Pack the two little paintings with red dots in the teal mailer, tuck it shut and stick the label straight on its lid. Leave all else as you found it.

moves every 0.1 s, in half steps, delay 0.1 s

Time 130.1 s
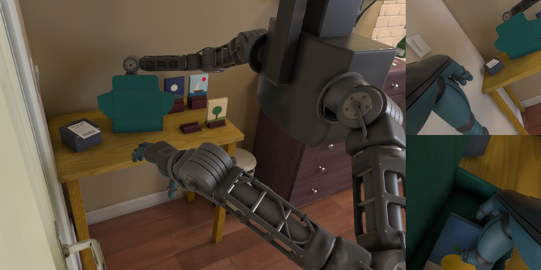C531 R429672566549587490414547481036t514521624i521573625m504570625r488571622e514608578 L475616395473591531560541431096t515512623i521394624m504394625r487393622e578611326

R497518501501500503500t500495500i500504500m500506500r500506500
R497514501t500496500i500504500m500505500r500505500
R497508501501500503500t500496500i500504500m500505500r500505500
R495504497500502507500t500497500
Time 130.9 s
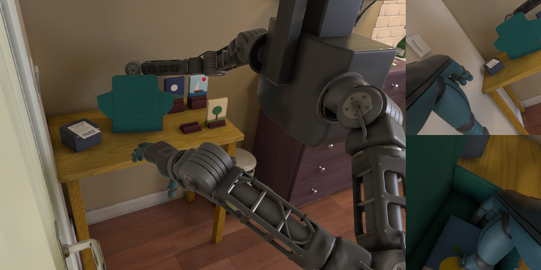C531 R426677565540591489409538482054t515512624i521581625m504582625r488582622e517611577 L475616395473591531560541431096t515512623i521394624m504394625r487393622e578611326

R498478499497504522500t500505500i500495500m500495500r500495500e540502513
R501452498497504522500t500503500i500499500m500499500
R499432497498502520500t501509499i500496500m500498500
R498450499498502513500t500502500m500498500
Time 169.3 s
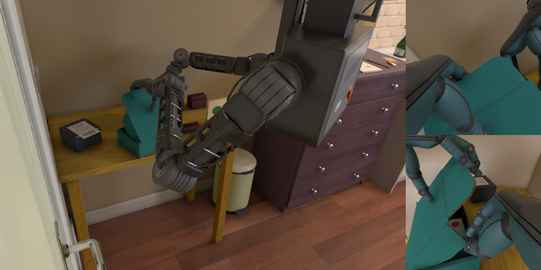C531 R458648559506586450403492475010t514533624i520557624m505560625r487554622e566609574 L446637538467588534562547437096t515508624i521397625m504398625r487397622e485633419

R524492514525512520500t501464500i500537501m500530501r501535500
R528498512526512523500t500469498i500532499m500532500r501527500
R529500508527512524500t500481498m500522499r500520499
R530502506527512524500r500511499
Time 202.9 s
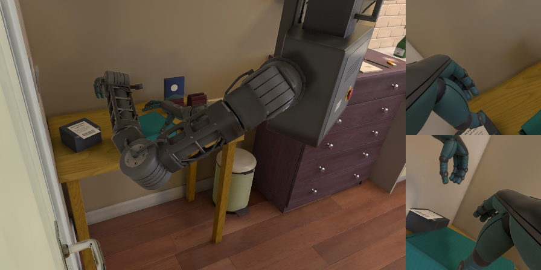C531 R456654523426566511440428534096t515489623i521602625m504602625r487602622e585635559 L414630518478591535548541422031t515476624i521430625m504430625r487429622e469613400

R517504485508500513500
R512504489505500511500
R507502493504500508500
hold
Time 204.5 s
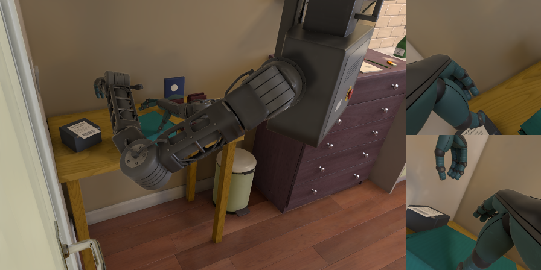C531 R452654527432573507434435538096t518487623i521602625m504602625r487602622e581633560 L414630518478591535548541422031t515476624i521430625m504430625r487429622e469613400

R481506521497502491500t495509503
R482506519496500492500t494511503
R485508519497500493500t494512503
R487506515499500494500t493513503
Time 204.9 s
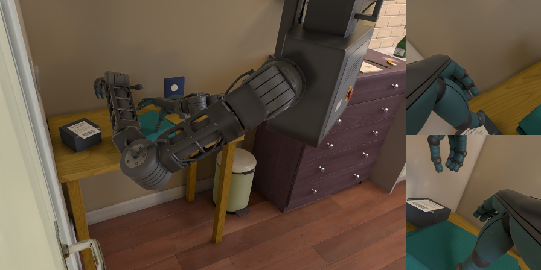C531 R448655530438578503429443541096t518485622i521602625m504602625r487602622e578630561 L414630518478591535548541422031t515476624i521430625m504430625r487429622e469613400

R491504513t493513503
R491490513502502501500t493513503
R492476511500502500500
R494478505t497507501
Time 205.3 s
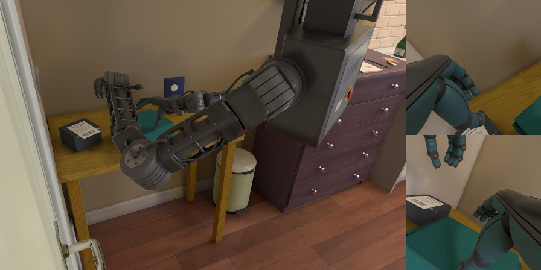C531 R447655532441581502427446542094t514493624i521602625m504602625r487602622e576629562 L414630518478591535548541422031t515476624i521430625m504430625r487429622e469613400

Rt503495499
Rt504492499
hold
R497500505501500498500t502502500i500494501m500495500r500496500
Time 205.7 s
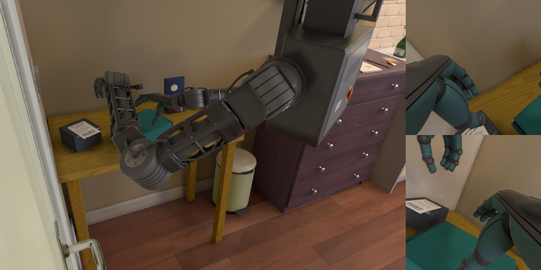C531 R446652532441581502428446543092t513495625i521602625m504602625r487602622e575628563 L414630518478591535548541422031t515476624i521430625m504430625r487429622e469613400

R476498525503504492500t501504500e472482505
R451496546502510487500i501495500m500495500r500496500e450468499
R438492557503514482500i501497500m500496500r500496500e441464491
R440492558503514482500e440462485
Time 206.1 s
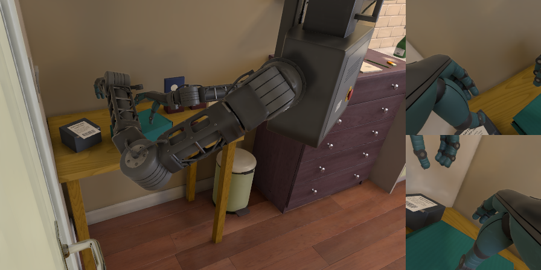C531 R441652538446584505426449545086t515496624i521596626m504597625r487599622e570625563 L414630518478591535548541422031t515476624i521430625m504430625r487429622e469613400

R446500553503512485500i500499500e444464483
R453504547504510488500t500499500i500498500m500498500r500499500
R462512537503506492500t500510502i499492501m500496500
R473518525t500504500i500499500m500499500
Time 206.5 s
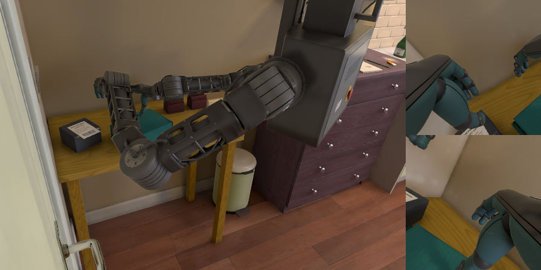C531 R430652550456589511425457550082t515497625i521594626m504594625r487595622e558617559 L414630518478591535548541422031t515476624i521430625m504430625r487429622e469613400

R488522514t500511500i500496500m500498500
R495518507t501516500i500493501m500496500
R498518503t500497500i500502500m500501500
R499518502t500490498i500506499m500504500
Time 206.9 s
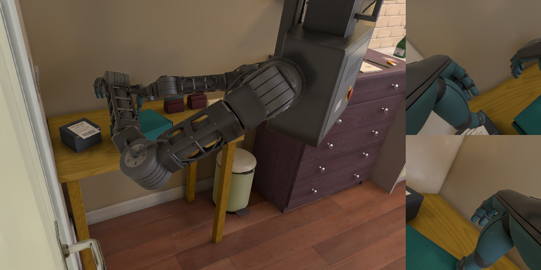C531 R426656553458590512425458551066t515508626i521588626m504591625r487595622e554616557 L414630518478591535548541422031t515476624i521430625m504430625r487429622e469613400

Rt499484498
R504508498t499486497m500502500
Rt500488498
Rt500489498
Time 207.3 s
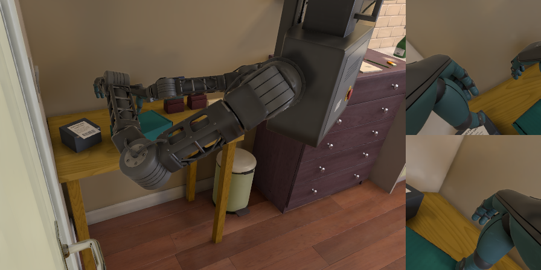C531 R425657554458590512425458551076t515503625i521594625m504594625r487595622e554616556 L414630518478591535548541422031t515476624i521430625m504430625r487429622e469613400

R503508499t500490498
R503512499t500491498
R504516498
R504518498
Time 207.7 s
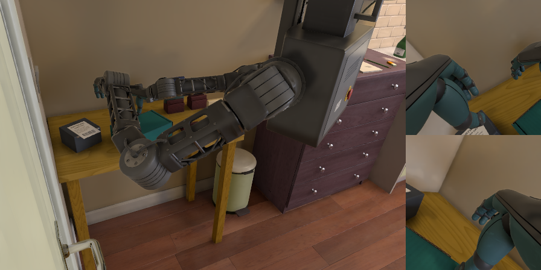C531 R425658554458590512425458551082t515497624i521594625m504594625r487595622e554616556 L414630518478591535548541422031t515476624i521430625m504430625r487429622e469613400

R503518499
Rt500496500
R506518499t501498500
hold
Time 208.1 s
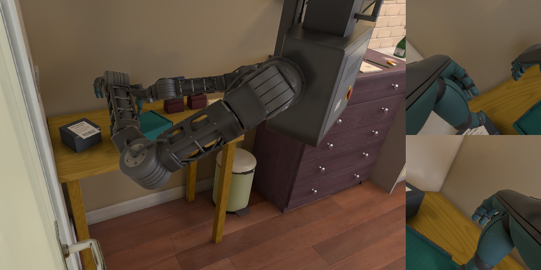C531 R425658554458590512425458551084t514495623i521594625m504594625r487595622e554616555 L413630518478591535548541422031t515476624i521430625m504430625r487429622e469613400

Rt501499500
R504514501t502499500
R504496501t502500500
R507472497501502503500t501507500i500495500m500495500r500496500
R515438486t500508501e511490527
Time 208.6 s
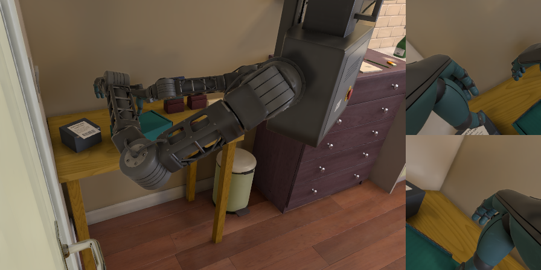C531 R426658554459590512424459551082t515497624i521594625m504594625r487595622e554616555 L414630518478591535548541422031t515476624i521430625m504430625r487429622e469613400

R523424477t499508501i500495500m500495500r500496500
R519448484t499506501i500495500m500495500r500496500
R508484491t500508500m500498500r500495500
R501500498t500502500m500497500
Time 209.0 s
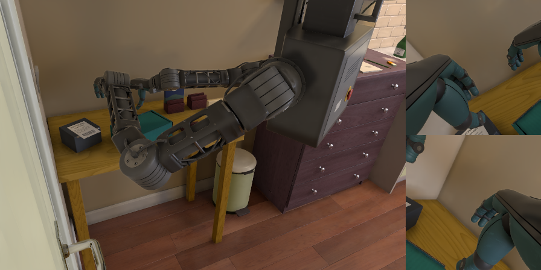C531 R429646550458590512425458551067t515506625i521588625m504588625r487590622e556615560 L414630518478591535548541422031t515476624i521430625m504430625r487429622e469613400

Rt500507500i500495500m500497500 L500500500
Rt500498500i500499500m500499500
Ri500501500
B502503495
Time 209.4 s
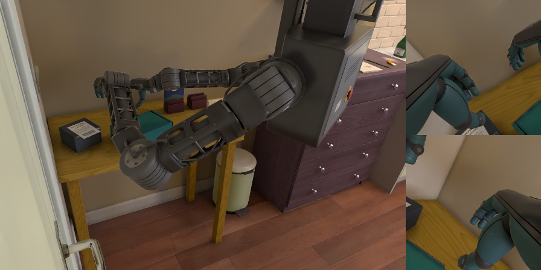C531 R429646550458590512425458551057t515512625i521583625m504585625r487587622e556615560 L414630518478591535548541422031t515476624i521430625m504430625r487429622e469613400

B507512481
B512523463
B515532450
B515534447
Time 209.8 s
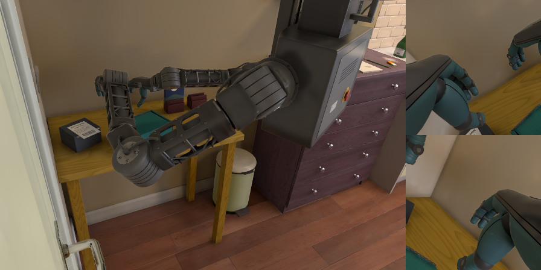C531 R430646556458590515428458555062t515508625i521585625m504586625r487587622e557615559 L413630525480591536544541420031t515476624i521430625m504430625r487429622e461614404

B513529454
B507519471
hold
hold
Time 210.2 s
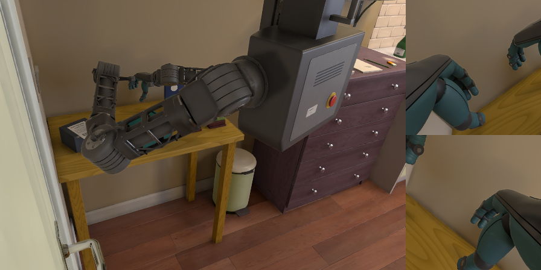C531 R431645569460590520436458564062t515508625i521585625m504586625r487587622e559615555 L410629540485591538532541415031t515476624i521430625m504430625r487429622e442613413

hold
hold
hold
hold
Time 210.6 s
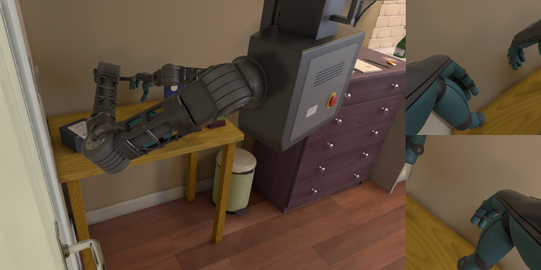C531 R432646568461590520436458564062t515508625i521585625m504586625r487587622e559615555 L411630540485591538533541415031t515476624i521430625m504430625r487429622e443613413

hold
hold
hold
R524500473502502497500t500503500i500496500m500496500r500497500 L499524470504486505500t500497500i500503500m500503500r500504500
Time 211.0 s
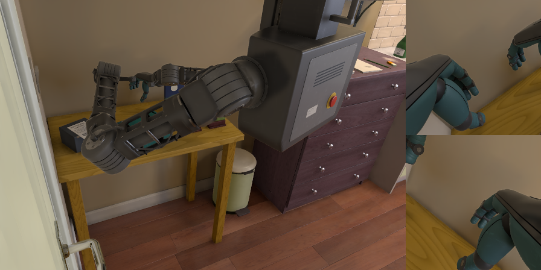C531 R432646568461590520436458564062t515508625i521585625m504586625r487587622e559615555 L411630540485591538533541415031t515476624i521430625m504430625r487429622e443613413

R549500447503502492500t500511500i500488500m500488500r500488500 L498546440508472513500t501496500i500501500m500501500
R562504431502502490500t500511500i500488500m500488500 L502560423509466516500t501488497i500505499m500503499
R560502435504502491500t500511500i500488500m500488500r500488500e527516504 L500556427510466514500t500497499i500501500m500501500
R555498438505504493500t500508500i500495500m500495500r500494500e522514503 L496552432510466514500t500492498i500505499m500503499
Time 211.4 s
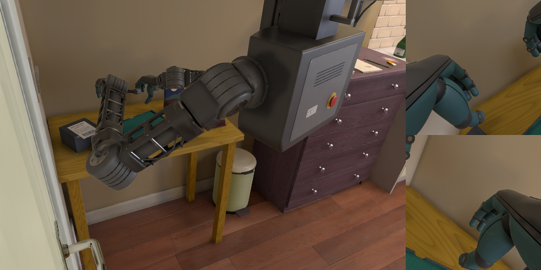C531 R441646559465591522435460565044t515516625i521576625m504576625r487577622e563619555 L410638529472588539543547423024t515471624i521433625m504432625r487433622e449620403

R557502439504504491500t500503500i500497500m500496500r500495500 L496554429507464515500t500503501i500499500m500499500
R559502436502502490500m500499500 L497554427500466510500t500496500i500503500m500501500
R554500440502502490500t500503499i500496499m500498499 L495552426495468504500t500507502i500498501m500499501
R531500466t500501500i500499500m500499500 L491548425488470496500m500500501
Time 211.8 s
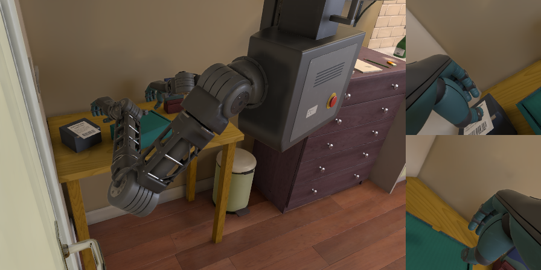C531 R453646545471592525434462565032t515522625i521570625m504570625r487570622e568622555 L409649514455583534556555438019t515468623i521435625m504433625r487433622e463631393

R509500487t500501500 L491544428482474490500
L494524457487484494500
L497508486494494498500
Rm500501500
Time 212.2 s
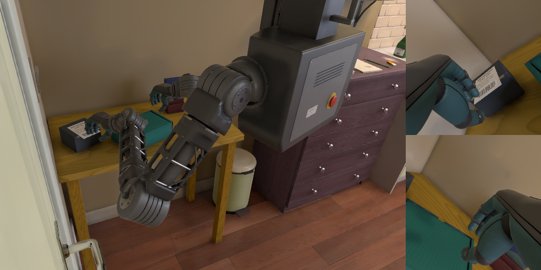C531 R457646540473593526434463565030t515524624i521569625m504569625r487569622e569624554 L407658499454587518568548445025t515473625i521434625m504433625r487433622e468633388

hold
L500502500502500501500
L498508503509500511500
L498512506518500523500
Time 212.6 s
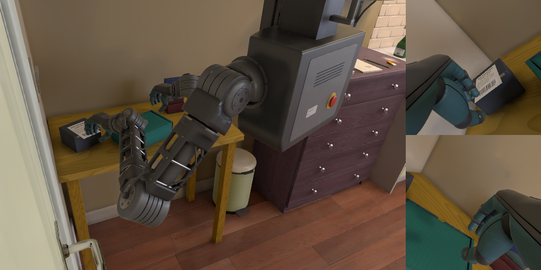C531 R457646541473593526434463565031t515524624i521569625m504570625r487569622e569624554 L407658499454587517569548445025t515473625i521434625m504433625r487433622e468633388

L500514510524500529500
L500516510523500530500
L499516509523500530500
L496514509524500529500e560532522
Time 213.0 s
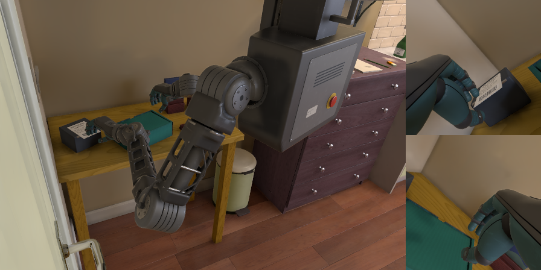C531 R457646541474593526434463565031t515524624i521569625m504570625r487569622e569624554 L406660501438573530558567454025t515473625i521434625m504433625r487433622e480640389

L498518510524500529500e545524526
L496516512521500529500t500499500i500501500m500501500r500501500e521514526
L490512518514502522500e495506525
L477504523510502514500e478500528
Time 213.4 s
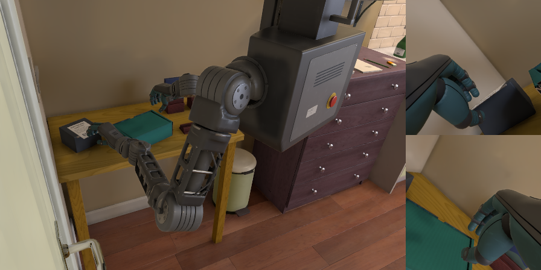C531 R457646541474593526434463565031t515524624i521569625m504570625r487569622e569624554 L405663504425553540542584467025t515473625i521434625m504433625r487433622e489645394

L466502528
L466502528
L479500517
hold
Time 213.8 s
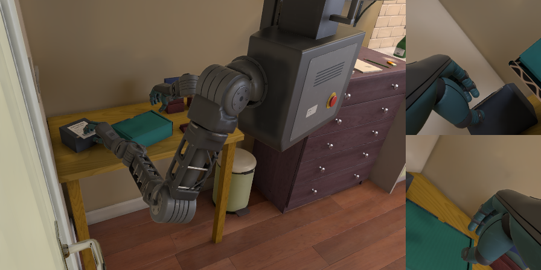C531 R457646541473593526434463565031t515524624i521569625m504570625r487569622e569624554 L399664510423546543536588470023t515472625i521435625m504434625r487434622e484645401

hold
Lt500495500i500505500m500505500r500506500
hold
Lt500495500i500505500m500506500r500506500
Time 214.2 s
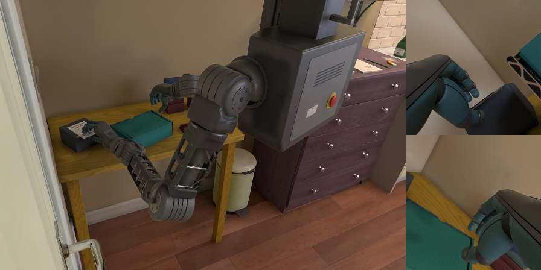C531 R457646541473593526434463565031t515524624i521569625m504570625r487569622e569624554 L398664510423547543536588470021t515472625i521436625m504435626r487435622e484645402

Lt500495500i500505500m500506500r500506500
Lt499495500i500505500m500506500r500506500
Lt499495500i500505500m500506500r500506500
Lt500495500i500506500m500506500r500506500
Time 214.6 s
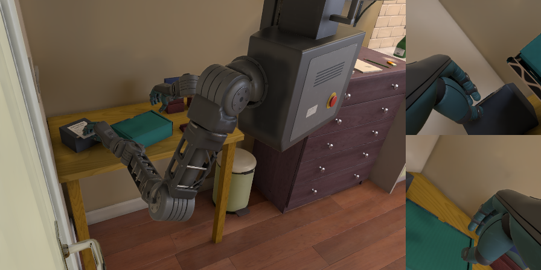C531 R457646541473593526434463565031t515524624i521569625m504570625r487569622e569624554 L398664510423547543536588470007t515465625i521442626m504443626r487444622e484645402

Lt500495500i500506500m500505500
Lt500497499i500502499m500501499r500503499
Lt501493497i500503498m500502498r500504499
Lt501487495i500506497m500503498
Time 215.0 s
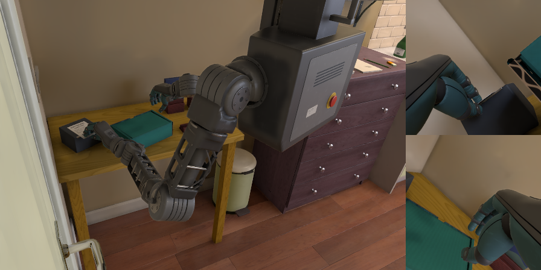C531 R457646541473593526434463565031t515524624i521569625m504570625r487569622e569624554 L398664510423546543536588470001t515463625i521446626m504447626r487449622e484645402

Lt502485495i499509497m500505498r500502500
Lt501487495i499509497r501502499
Lr501503499
hold
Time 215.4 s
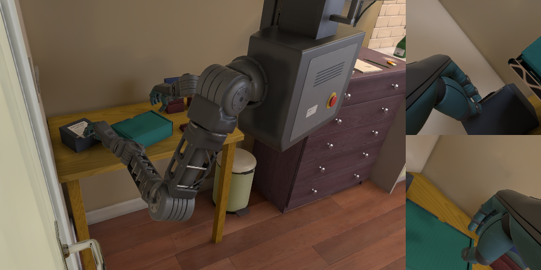C531 R457646541473593526434463565031t515524624i521569625m504570625r487569622e569624554 L398664510422546543536588470000t515460624i521447626m504447626r487451622e484645402

hold
L504484498
L506460495
L510440492
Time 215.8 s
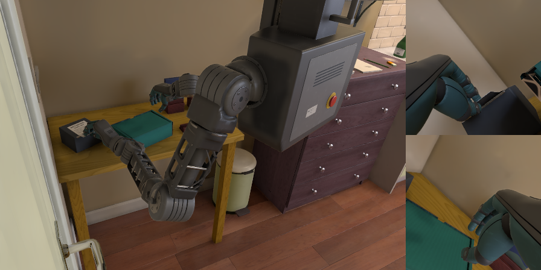C531 R457646541473593526434463565031t515524624i521569625m504570625r487569622e569624554 L398661510422546543536588470000t515459623i521447625m504448625r488452622e484645402

L509428494
L507422497501504498500
L509426501501508498500
L514444505499518497500
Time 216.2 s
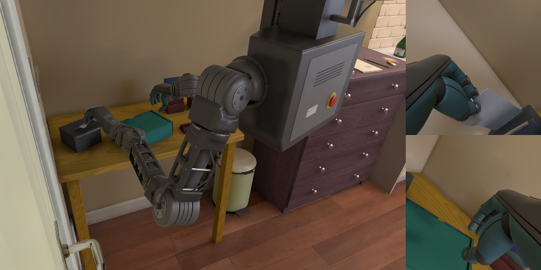C531 R457646541473593526434463565031t515524624i521569625m504570625r487569622e569624554 L400646509424547545537588470000t515458623i521447625m503448625r488453621e487646399

L518468513499526494500
R500500500 L520484516500532493500
L521490519501536491500
L521494522501538491500t501490497i500508496m501505497
